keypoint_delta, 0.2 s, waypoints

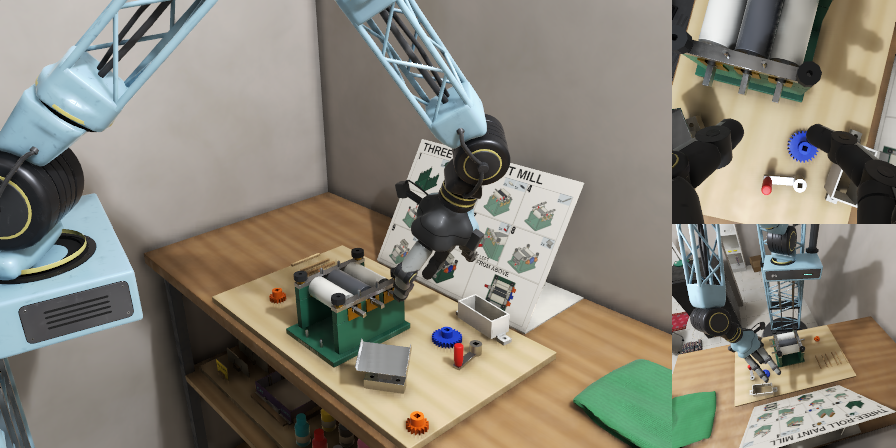R 114 563 1023, -29 91 28, 65 -3 76, 59, tips 0 -51 176, 30 125 157, 0 32 178, -30 121 160. Base. Camera 720, -2 41 91, 100 6 0

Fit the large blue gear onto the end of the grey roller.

R536526510494489495445490483t500512500i500500500m500492500r500503497 B500500500
